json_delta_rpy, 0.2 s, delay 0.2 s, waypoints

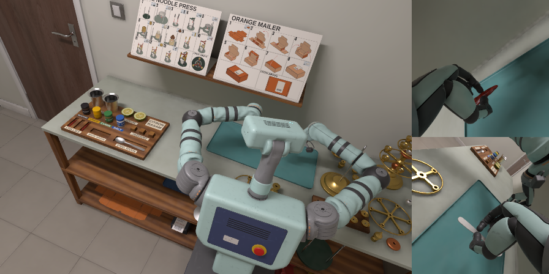R 539 -107 122, 0 1 -100, 14 99 1, 0, tips 15 29 91, 16 45 92, 5 37 54. L 657 94 109, 0 1 -100, -98 -21 0, 3, tips 15 -27 91, 16 -48 91, 5 -38 54. Base. Camera -443 66 1056, 69 16 -70, 31 -95 9

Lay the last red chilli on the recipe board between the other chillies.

{"right": {"position": {"x": 0.3, "y": 6.2, "z": 0.6}, "rotation": {"roll": -0.3, "pitch": -0.3, "yaw": 0.2}, "grip": 0.01, "thumb": {"thumb_x": 0.9, "thumb_y": 4.5, "thumb_z": -2.5}, "index": {"index_x": 0.9, "index_y": -4.5, "index_z": -2.6}, "middle": {"middle_x": -0.1, "middle_y": -1.0, "middle_z": 0.8}}, "left": {"position": {"x": 0.5, "y": 6.2, "z": -1.0}, "rotation": {"roll": -0.4, "pitch": 0.0, "yaw": -0.3}, "grip": 0.00, "thumb": {"thumb_x": 0.6, "thumb_y": -3.4, "thumb_z": -2.3}, "index": {"index_x": 0.4, "index_y": 3.5, "index_z": -1.9}, "middle": {"middle_x": 0.0, "middle_y": 0.5, "middle_z": 0.6}}, "base": {"forward": -6.6, "left": 98.4, "turn_left": 8.2}}
